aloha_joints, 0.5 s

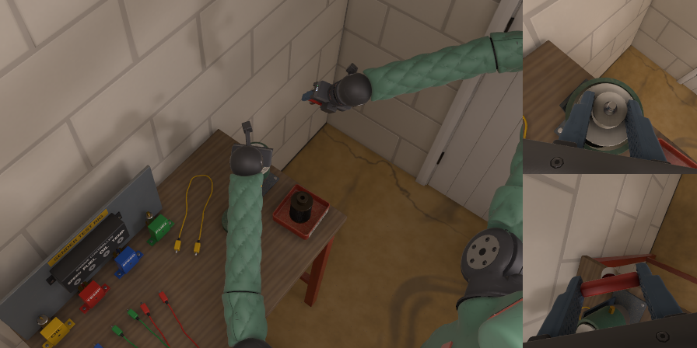R joints 34 108 -54 121 -126 46 -57, 576 -738 285, 53 -31 -79, -85 -21 -48, 55. L joints 60 -18 -70 65 -123 57 -10, 705 -578 199, 10 -69 -72, -99 -14 0, 33. Torso joints 795. Camera 425 311 1584, 15 -50 -85, -95 -30 1
[1.044, -0.318, -1.225, 1.129, -2.139, 1.002, -0.170, 0.30, 0.590, 1.893, -0.941, 2.115, -2.196, 0.802, -0.995, 0.50, 0.795]

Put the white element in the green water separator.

[1.045, -0.319, -1.224, 1.129, -2.138, 1.004, -0.169, 0.51, 0.591, 1.894, -0.941, 2.116, -2.196, 0.802, -0.995, 0.41, 0.795]
